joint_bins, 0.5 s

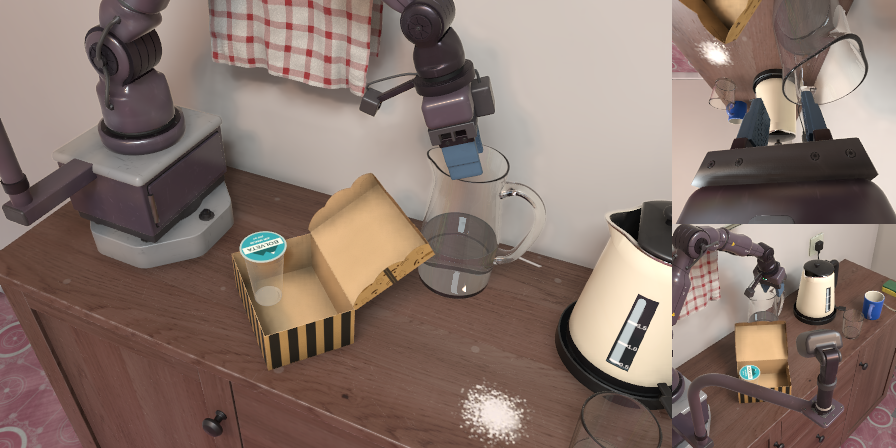R joints -2 30 1 94 5 36 -15, 497 38 1047, 34 8 -94, -24 97 0, 41. Camera 623 -595 1442, -34 70 -63, 90 43 0

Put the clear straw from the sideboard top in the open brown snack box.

127 138 129 128 128 117 128 90
